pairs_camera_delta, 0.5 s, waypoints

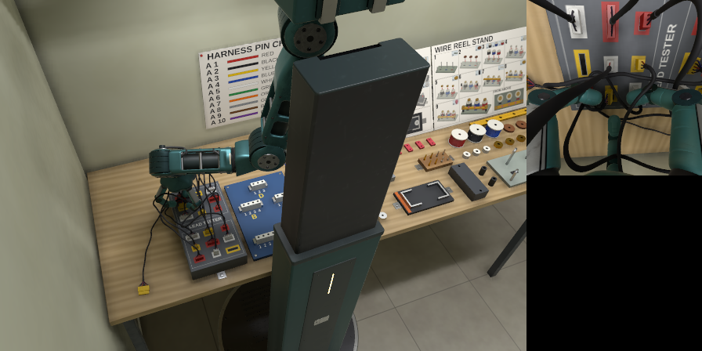R -236 82 1361, 1 70 71, -17 70 -69, 37, tips 0 -27 137, 23 13 136, -23 13 137. Base. Camera 1924, 2 -67 -75

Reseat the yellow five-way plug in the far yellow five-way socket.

position x=+0 y=+0 z=+1 rotation rx=-0.4 ry=+0.0 rz=-0.2 grip=+1 thumb thumb_x=+0 thumb_y=-1 thumb_z=+1 index index_x=+0 index_y=+0 index_z=+1 middle middle_x=+0 middle_y=+0 middle_z=+0
